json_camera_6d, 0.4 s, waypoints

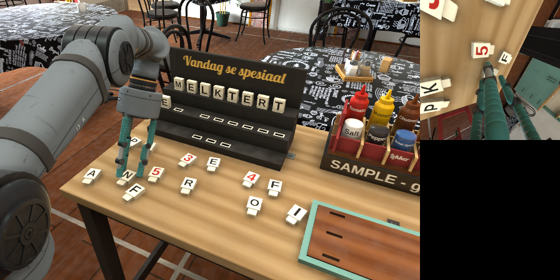R -202 72 731, -21 96 16, 59 26 -76, 44. Base. Camera 511, 1 -81 -58
{"arm": {"position": [-0.202, 0.072, 0.731], "rotation": [0.778, 0.066, 0.625, 0.592, 0.257, -0.764], "gripper": 0.044}, "base": [0.000, 0.000, 0.000]}

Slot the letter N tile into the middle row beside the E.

{"arm": {"position": [-0.200, 0.072, 0.731], "rotation": [0.779, 0.062, 0.624, 0.592, 0.255, -0.764], "gripper": 0.035}, "base": [0.000, -0.001, 0.000]}
